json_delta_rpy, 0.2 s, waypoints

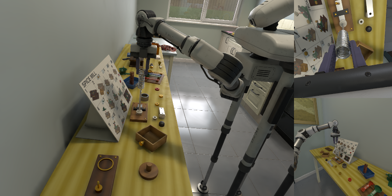R 709 86 1109, 0 1 -100, -100 -4 0, 29. Camera 664 874 1402, 1 -88 -48, -99 -6 8

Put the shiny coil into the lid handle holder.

{"arm": {"position": {"x": 0.0, "y": 0.0, "z": -34.0}, "rotation": {"roll": 0.1, "pitch": -0.1, "yaw": 0.0}, "grip": 0.00}}
